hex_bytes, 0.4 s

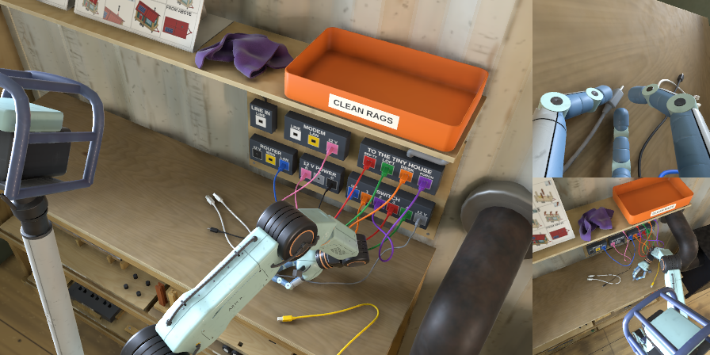R 23 1273 920, -83 55 13, -9 -36 93, 21, tips 0 -20 145, 15 9 145, -16 9 145. Base. Camera 1298, 0 70 72, 100 0 0

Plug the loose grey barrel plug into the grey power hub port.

7EC7EF82F800800800CF08008338007E47EB7FF81A7F080B800800800
